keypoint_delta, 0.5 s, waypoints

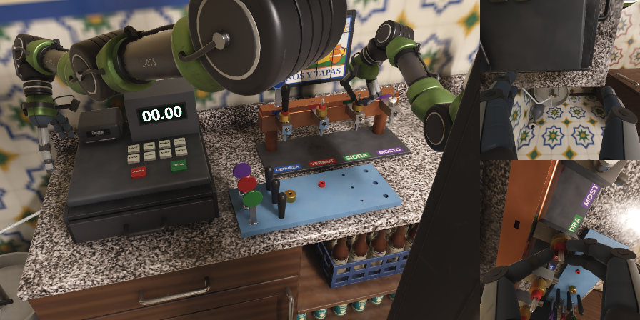R 345 590 1069, -2 100 2, 67 3 -74, 16, tips 0 -17 130, 12 17 131, -12 15 131. L -478 537 785, 0 100 0, 9 0 -100, 126, tips 0 75 145, 12 -74 147, -12 -74 147. Base. Camera 1687, -2 60 80, 100 4 0

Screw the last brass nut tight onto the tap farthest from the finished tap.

R465491444474496524518502495t500487500i500513500m500514500 L500500500
